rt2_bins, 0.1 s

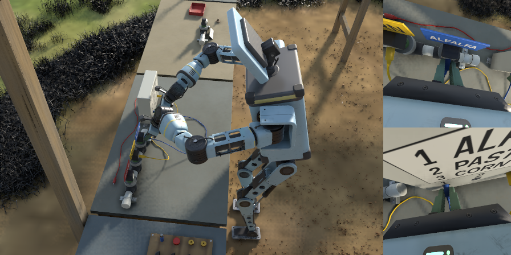R 622 -146 58, 58 2 -81, 1 -100 -1, 12. L 627 109 116, 48 -1 -88, -1 -100 0, 12. Base. Camera 287 1363 1540, 6 -69 -73, -99 -10 1

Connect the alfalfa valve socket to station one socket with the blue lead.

0 128 128 128 128 128 128 254 128 128 128 128 128 128 255 128 128 128
